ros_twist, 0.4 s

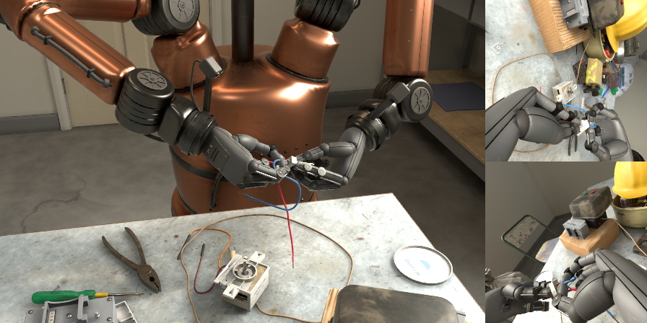R 515 -34 155, -16 93 -33, 96 7 -26, 0, tips 14 32 89, 17 43 90, 6 38 53, -8 36 46. L 508 -14 148, 9 -98 16, -59 8 81, 0, tips 12 -35 105, 19 -41 105, 5 -44 105, -8 -36 47. Camera 1094 -199 519, -85 15 -51, 18 98 0

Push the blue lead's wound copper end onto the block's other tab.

right_twist: {linear: {x: 0.000, y: 0.000, z: 0.000}, angular: {x: 0.00, y: 0.00, z: 0.00}}
right_gripper: {position: 0.000}
right_thumb: {thumb_x: 0.000, thumb_y: 0.000, thumb_z: 0.000}
right_index: {index_x: 0.000, index_y: 0.000, index_z: 0.000}
right_middle: {middle_x: 0.000, middle_y: 0.000, middle_z: 0.000}
right_ring: {ring_x: 0.000, ring_y: 0.000, ring_z: 0.000}
left_twist: {linear: {x: 0.000, y: 0.000, z: 0.000}, angular: {x: 0.00, y: 0.00, z: 0.00}}
left_gripper: {position: 0.000}
left_thumb: {thumb_x: 0.000, thumb_y: 0.000, thumb_z: 0.000}
left_index: {index_x: 0.000, index_y: 0.000, index_z: 0.000}
left_middle: {middle_x: 0.000, middle_y: 0.000, middle_z: 0.000}
left_ring: {ring_x: 0.000, ring_y: 0.000, ring_z: 0.000}
